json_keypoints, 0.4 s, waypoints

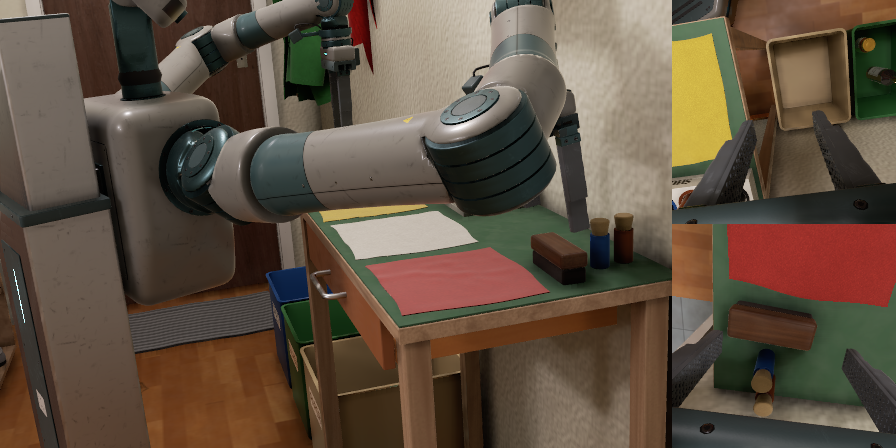R 437 -473 868, 14 -5 -99, 36 93 1, 126. L 571 230 908, 0 0 -100, 36 93 0, 60. Base. Camera -380 -1206 1176, 51 81 -27, 83 -55 -9
{"right": {"points": [419.7, -467.5, 986.5, 410.7, -541.6, 867.5, 462.7, -405.2, 868.2]}, "left": {"points": [570.9, 230.6, 1027.8, 584.9, 267.5, 907.6, 556.1, 193.1, 907.9]}, "base": [0.0, 0.0, 0.000]}

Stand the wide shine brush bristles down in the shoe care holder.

{"right": {"points": [414.3, -484.8, 966.6, 403.7, -559.5, 848.1, 456.3, -423.3, 847.5]}, "left": {"points": [571.0, 230.6, 1027.6, 585.0, 267.6, 907.5, 556.2, 193.1, 907.7]}, "base": [0.1, 0.0, 0.000]}
